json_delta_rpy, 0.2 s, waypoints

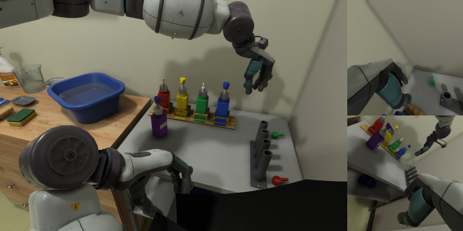R 377 -19 911, 0 -39 -92, 95 -29 12, 50, tips 22 23 154, 30 93 155, 6 93 154. L 857 -120 988, -1 -1 -100, -84 54 0, 32, tips 22 -32 153, 30 -84 154, 6 -85 154. Base. Camera 163 -145 1306, 74 37 -57, 44 -90 -2

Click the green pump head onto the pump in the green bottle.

{"right": {"position": {"x": 0.0, "y": 0.2, "z": -0.2}, "rotation": {"roll": 0.1, "pitch": 0.0, "yaw": 0.0}, "thumb": {"thumb_x": 0.1, "thumb_y": 0.0, "thumb_z": 0.1}, "index": {"index_x": 0.0, "index_y": -0.6, "index_z": 0.1}, "middle": {"middle_x": 0.0, "middle_y": 0.2, "middle_z": 0.1}}, "left": {"position": {"x": -5.6, "y": -40.5, "z": -22.3}, "rotation": {"roll": -0.1, "pitch": -0.6, "yaw": 9.5}, "thumb": {"thumb_x": 0.1, "thumb_y": 0.4, "thumb_z": 0.1}, "index": {"index_x": 0.0, "index_y": -0.2, "index_z": 0.0}, "middle": {"middle_x": 0.0, "middle_y": -0.1, "middle_z": 0.0}}, "base": {"forward": -0.1, "left": 0.0, "turn_left": 0.0}}
